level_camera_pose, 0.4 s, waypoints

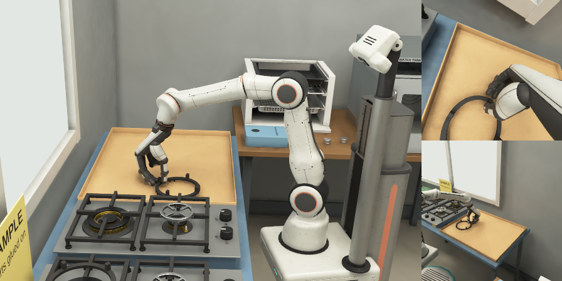R -159 846 1694, 30 94 -15, -85 34 40, 21, tips 21 45 176, 33 87 178, 9 88 178, -14 57 94, -30 55 85. Base. Camera 1676, 1 38 93, 100 -3 0
R460711673530594485415534540021t500500500i500500500m500500500r500500500l500500500 B500500500

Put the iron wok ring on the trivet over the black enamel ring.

R461712673531594485415534540008t500505500i500493500m500492500
